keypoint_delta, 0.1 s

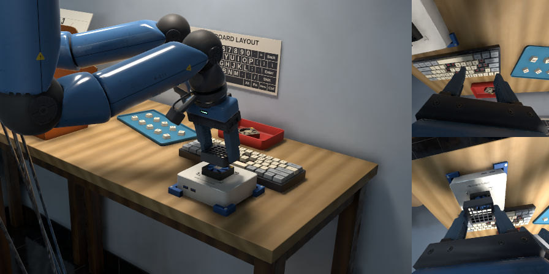R 41 391 951, 19 95 24, -78 0 62, 58. L 0 387 1127, 29 94 16, -48 0 88, 64. Base. Camera 491, 1 36 93, 100 -3 0

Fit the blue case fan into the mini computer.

R497504503488501511511500492 L500500499500500501500500501 B500500500
